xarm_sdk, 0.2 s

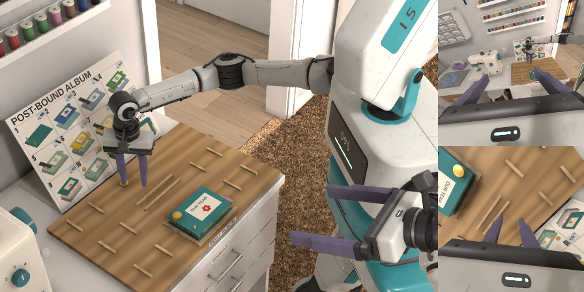R 587 -342 74, 0 0 -100, 94 -33 -1, 45. L 296 230 481, 66 -66 -37, -72 -69 -6, 128. Base. Camera 609 899 1279, -15 -73 -66, -98 21 -1
right.set_servo_cartesian([587.3, -341.9, 73.6, -179.7, -0.1, 70.6])
right.set_gripper_position(302)
left.set_servo_cartesian([296.3, 230.2, 480.6, -171.1, -68.2, -54.6])
left.set_gripper_position(850)
base.move(0.0, 0.0, 0.0)

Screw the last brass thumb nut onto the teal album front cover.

right.set_servo_cartesian([603.3, -364.7, 71.6, -179.9, -0.1, 87.1])
left.set_servo_cartesian([296.5, 230.3, 480.6, -171.2, -68.2, -54.5])
base.move(0.1, 0.0, 0.0)
